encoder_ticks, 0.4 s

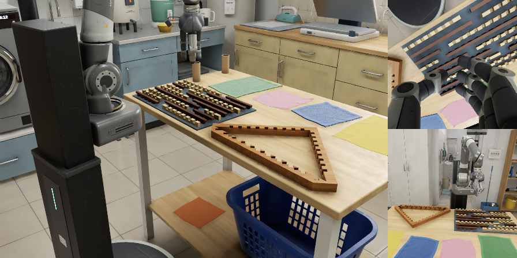R joints 13 3 15 111 -19 75 -70, 505 19 240, 4 5 -100, 64 76 6, 15, tips 0 -20 176, 30 18 178, 0 18 178, -30 18 178. Torso joints 753. Base. Camera -572 -1050 612, 65 64 -42, 70 -72 -2
2201,2085,2215,3316,1836,2897,1246,15,0,-20,176,30,18,178,0,18,178,-30,18,178,753,0,0,2048

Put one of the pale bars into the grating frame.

2109,2127,2250,3366,1836,2759,1745,15,0,-20,176,30,18,178,0,18,178,-30,18,178,753,0,0,2048
